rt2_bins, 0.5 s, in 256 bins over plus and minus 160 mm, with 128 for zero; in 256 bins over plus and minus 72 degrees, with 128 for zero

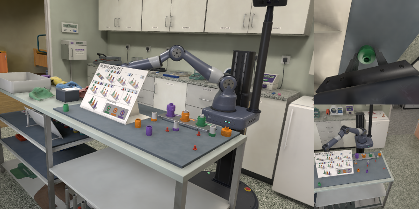R 441 -517 29, 0 0 -100, -80 -60 0, 47. Base. Camera 1493 634 421, -75 -62 -25, -65 76 6

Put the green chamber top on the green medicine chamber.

0 128 162 160 128 128 136 149 128 128 128
